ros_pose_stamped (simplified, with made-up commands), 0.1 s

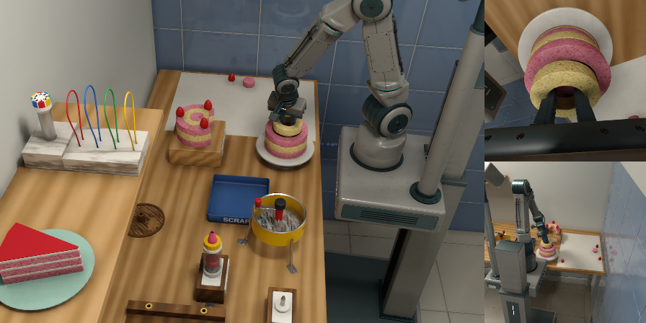R 345 -75 995, -8 -33 -94, 97 -24 0, 24. Base. Camera 295 1381 2095, 10 -74 -66, -99 -16 3
pose: {position: {x: 0.3453, y: -0.0754, z: 0.9952}, orientation: {x: 0.775, y: 0.609, z: -0.134, w: 0.105}}
gripper: {position: 0.0244}
base: {forward: 0.0000, left: 0.0000, turn_left: 0.000}

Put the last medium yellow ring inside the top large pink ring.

pose: {position: {x: 0.3461, y: -0.0855, z: 0.9931}, orientation: {x: 0.774, y: 0.609, z: -0.135, w: 0.107}}
gripper: {position: 0.0252}
